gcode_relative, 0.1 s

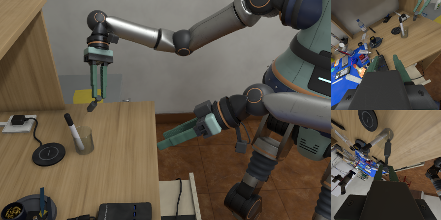R 447 -525 182, 48 48 -74, -88 27 -40, 18. L 491 -217 213, 49 -68 -56, -87 -43 -24, 42. Camera 892 135 697, -60 -53 -60, -66 75 0

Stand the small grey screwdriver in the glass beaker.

T1 G91 G1 X3.0 Y2.0 Z4.2 A3.3 B-0.2 C-2.2 S0.0
